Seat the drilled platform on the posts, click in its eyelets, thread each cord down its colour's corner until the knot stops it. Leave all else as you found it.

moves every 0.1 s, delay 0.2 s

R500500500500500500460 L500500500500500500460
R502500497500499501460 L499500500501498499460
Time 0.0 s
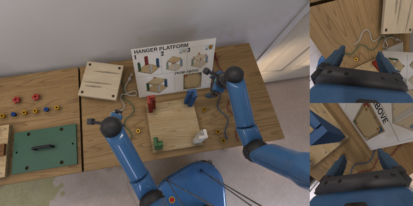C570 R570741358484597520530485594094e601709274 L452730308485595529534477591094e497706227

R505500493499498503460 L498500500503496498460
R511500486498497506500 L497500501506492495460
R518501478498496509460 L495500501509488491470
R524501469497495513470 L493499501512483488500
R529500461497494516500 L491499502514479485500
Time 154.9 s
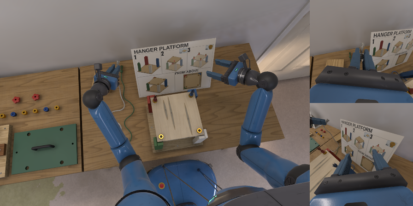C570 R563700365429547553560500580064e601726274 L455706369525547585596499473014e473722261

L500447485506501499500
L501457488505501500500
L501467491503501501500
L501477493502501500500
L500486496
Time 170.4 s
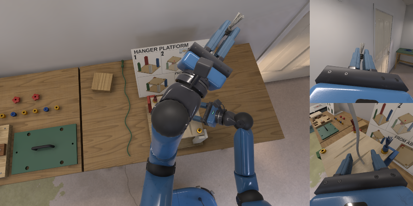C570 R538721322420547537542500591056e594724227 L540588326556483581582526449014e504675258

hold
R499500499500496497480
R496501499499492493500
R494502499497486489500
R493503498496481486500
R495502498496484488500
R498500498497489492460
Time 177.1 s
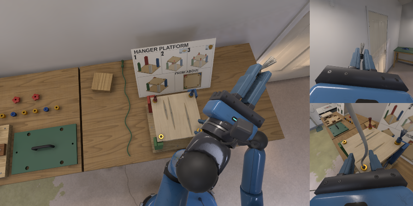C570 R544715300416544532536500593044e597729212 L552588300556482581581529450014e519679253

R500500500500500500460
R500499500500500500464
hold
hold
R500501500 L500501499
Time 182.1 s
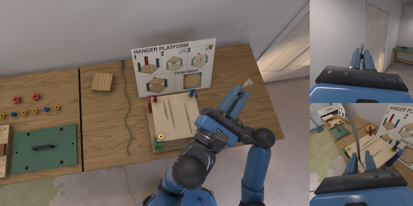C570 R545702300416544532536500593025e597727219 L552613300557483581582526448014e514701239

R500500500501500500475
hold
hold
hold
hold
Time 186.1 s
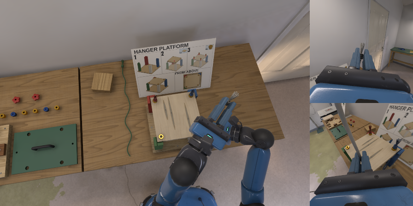C570 R545705300416544532536500593009e597727217 L552633301556483581582517446014e508716222

R500534499 L499534500497501495500
R500530499 L500528500497501495500
R500520500500500500516 L500518500497501496500
R501510500 L500510500
hold
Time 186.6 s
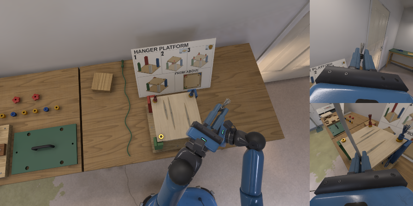C570 R544720300416544532536501593009e597729210 L552648301556482581583510445014e504723210

R500500500
hold
hold
R500497500
R500483500
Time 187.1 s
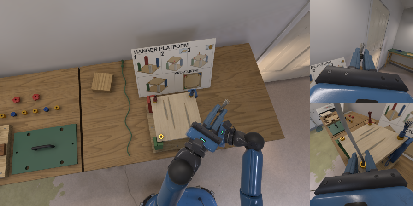C570 R544721300416544532536501593025e597729209 L552650301556483581583508444014e503724208

R500469500
R500463500
R500465500
R500479500
R500493500
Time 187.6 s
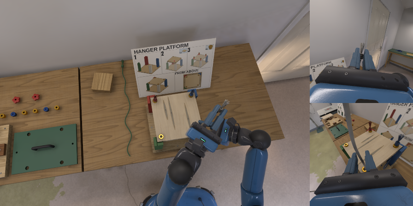C570 R544708300416544532536500593025e597728214 L552650301556483581583508444014e503724208

hold
R500500499500500500475
hold
hold
hold
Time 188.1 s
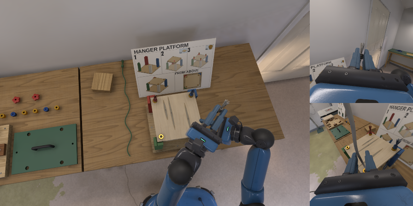C570 R545705300416544532536501593025e597727218 L552650301556483581583509444014e503724208

hold
hold
R500501500 L500501500
R500507500 L500508500499500499500
R500515500 L500517500498500498500
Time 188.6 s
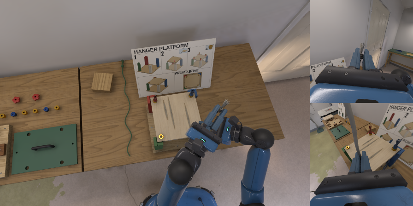C570 R544705300416544532536501593007e597727217 L552650301556483581583509444014e503724208

R500526500 L500527500497501497500
R500534500 L500534500496501498500
R500529499 L499529500496500498500
R500520499500500500518 L499519501496500499500
R500510500 L500509501
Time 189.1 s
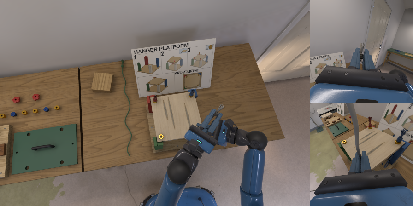C570 R544718300416544532536501593007e597729211 L552663301557485581582502443014e500727200

R500503500
hold
R500497500
R500483500
R500469500
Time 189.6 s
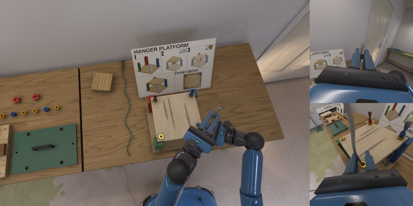C570 R544721300416544532536501593025e597729209 L551667301557487581582500443014e499728197

R500463500
R500465500
R500478500
hold
hold
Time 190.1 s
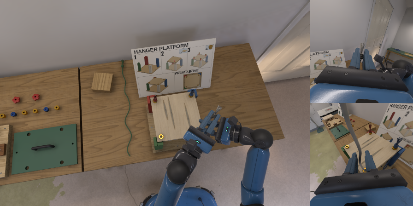C570 R544705300416544532536501593025e597727216 L551667301557487581582500443014e499728197

R500500499501500500475
hold
R500500500500500500500
hold
hold
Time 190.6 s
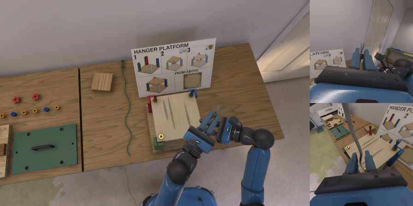C570 R545705300416544532536500593024e597727217 L551667301557487581582500443014e499728197

hold
R500501500 L500501499
R500507500 L500508500499500500500
R500515499 L501517500498500501500
R500526499 L501528501496500502500
R500534500 L501535501495500503500
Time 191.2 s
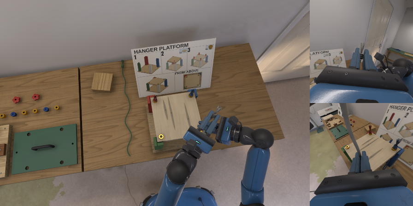C570 R545706300416544532536500593007e597727217 L551668301557488582582500443014e499728196

R500529500 L500529500496500503500
R500520499500500500519 L500519500
R500510500 L500509500499500501500
R500503500
hold
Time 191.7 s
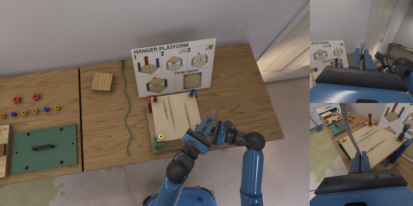C570 R544720300416544532536500593007e597729209 L552683302557495582582500443014e497730190

hold
hold
R500497500
R500483500 L500500500
R500469500
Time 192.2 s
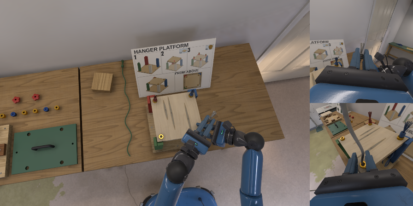C570 R544721300416544532536500593026e597729209 L552684302557496582582500443014e497730190

R500463500
R500465500
R500478500
hold
hold
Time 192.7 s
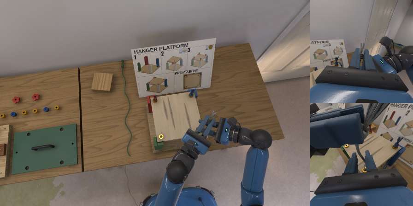C570 R545706300416544532536500593026e597728216 L552684302557496582582500443014e497730190

R500500499500500500475
hold
hold
hold
hold
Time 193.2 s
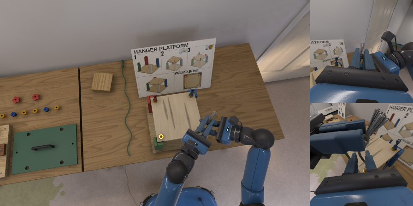C570 R545704300416544532536500593026e597727217 L552684302557496582582500443014e497730190

R500500500
R500501500 L500501500
R500507500 L500508500499500500500
R500516500 L501517500497500501500
R500526500 L501528501496500503500
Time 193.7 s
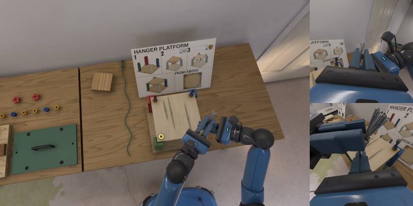C570 R544705300416544532536500593005e597727217 L552684302557496582582500443014e497730190

R500533500 L501535501495500504500
R500529500 L501530501495500503500
R500521499500500500520 L501519500496500502500
R500510499 L500508500
L500502500500500501500
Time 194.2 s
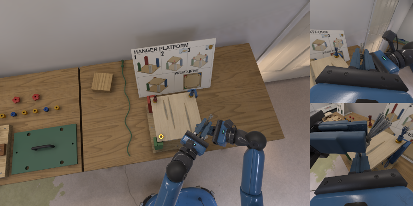C570 R544717300416544532536500593005e597729210 L552697302557504582582500443014e495730186

R500500500
hold
hold
hold
hold
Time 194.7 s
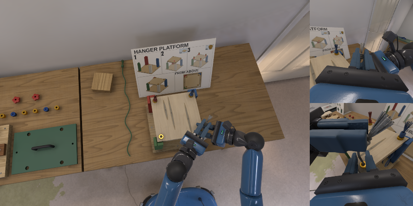C570 R544721300416544532536500593025e597729209 L552701302557507582582500443014e495730186

R507499498499500499515 L500502500
R515497495499500498500 L500504500499500500500
R527493490498500497500 L500508500498500501500
R537491486497500495500 L500512500498501502500
R541489485498500494500 L500515500498501502500
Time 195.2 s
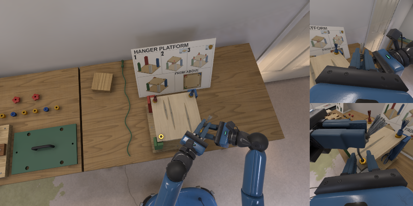C570 R549720298417546531536501593039e598729209 L552702302557508582582500443014e495730185

R539488485499500493500 L500516500497500502500
R529490488499500494500 L500518500497500502500
R517493493499500496500 L500518500497500502500
R508496497 L499515500497500501500
L499513500498500501500
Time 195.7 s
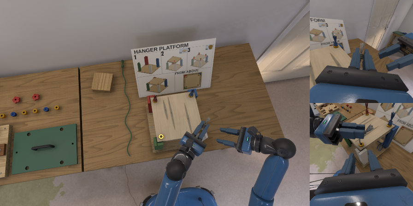C570 R568715291422555530536500593040e601729209 L553711303557514581582500442014e495730184

R500500500 L499509499499500501500
L500505499499500501500
hold
hold
hold
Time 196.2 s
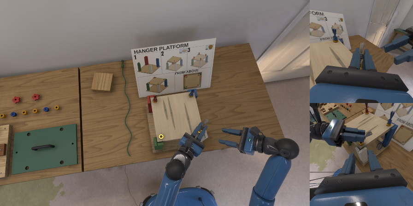C570 R569714290423556530536500593040e602729210 L552717302557517580582500442014e494731183

hold
hold
hold
L500500500
L500502500
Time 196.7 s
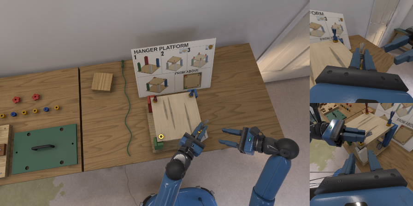C570 R569714290423556530536500593040e602729210 L552716302557518580582500442014e494731183

L500504500
L499507500
L499509499500499500500
L500507499
L500505499500500500510
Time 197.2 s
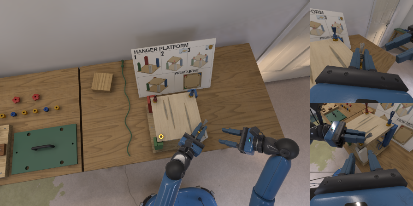C570 R569714290423556530536500593040e602729210 L552719303557517580582500442014e494731183

L500503500500500500500
L500501500
hold
hold
L501500500497501502500
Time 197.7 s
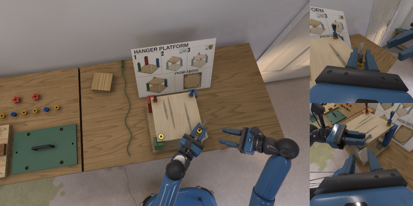C570 R569714290423556530536500593040e602729210 L552721302556517581582500443024e494731182

L502501501493503505500
L502502502488504509500
L502503502484504512500
L501503502482502514500
L500503502480501516500
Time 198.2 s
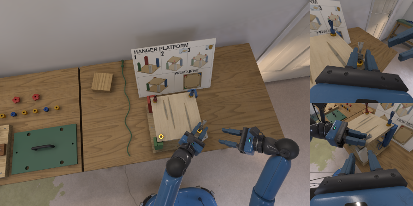C570 R569714290423556530536500593040e602729210 L553722303557534575579500439024e495730186

L500503501478500516500
L500502500479500516500
L500500499483500513500
L499500498488499509488
L499500498493500505500
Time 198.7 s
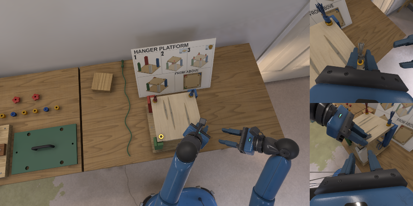C570 R569714290423556530536500593040e602729210 L553723304542573554579500438024e504724207

hold
L500499500500500500500
hold
hold
L500500500501500500500
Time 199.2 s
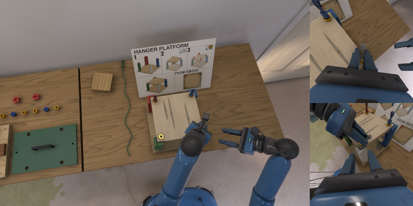C570 R569714290423556530536500593040e602729210 L553723303537580547579500439016e507721214

L500500500504500497500
L500499499508500493497
L499497498514501489497
L499496497520501485500
L498496496521500484500
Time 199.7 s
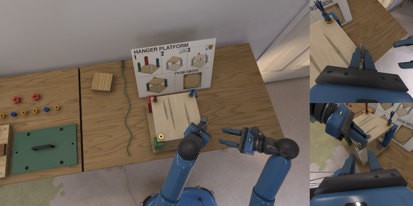C570 R569714290423556530536500593040e602729210 L553723303543572554579500439014e505723210

L498497495521500484500
L498498496521501484500
L497499496519500485500
L496500497514499489500
L496501498509498493516
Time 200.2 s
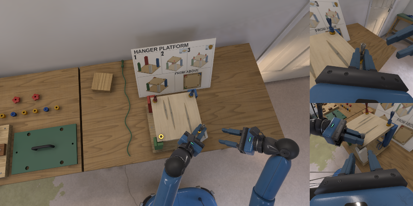C570 R569714290423556530536500593040e602729210 L552721301559532574578500437014e495730188

L498501499505499496500
hold
hold
hold
hold
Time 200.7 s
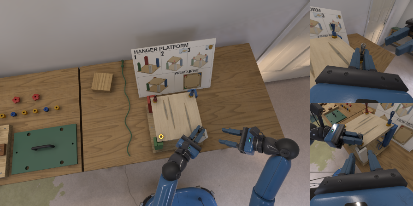C570 R569714290423556530536500593040e602729210 L551721300560517578579500439017e493731180

hold
hold
R495497499500501500524 L497498497
R487494499501503500500 L494497493
R476490497502506499500 L489493488
R467486495503508500500 L483488485500499500503
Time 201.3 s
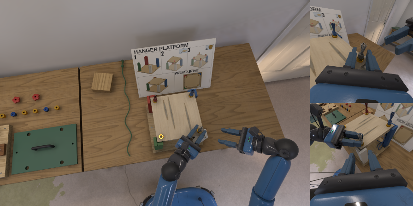C570 R568714290423556531537500593040e602729210 L550721299560518578579500439030e493731180

R457479493504509502500 L473484488500496500500
R451475491504510504500 L465484495500494501500
R449473490504509507500 L457485508501491502500
R450473491504508509500 L451487520500488503500
R456476492503506509500 L447490527500487503500
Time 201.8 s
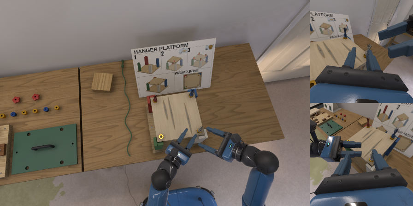C570 R545703287428551547552496585064e597730205 L535714294555518582583501444033e491731173

R463480492502504508500 L445491531500486503500
R474486494502503506500 L444491531499485503500
R484491496502502504500 L444492531499486503500
R493495497 L446497531498487502500
R498498499500500501500 L450502531496487502500
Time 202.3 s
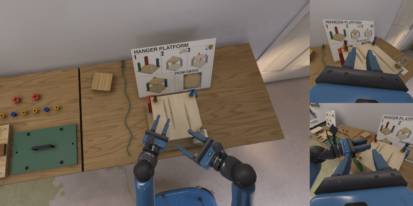C570 R526693283427539556560499580064e592730203 L508709309534521592593505465033e491731182

L456513533492489502500
L461524536490491501500
L467534537487492501500
L472542537484493500500
L474545537483494500500
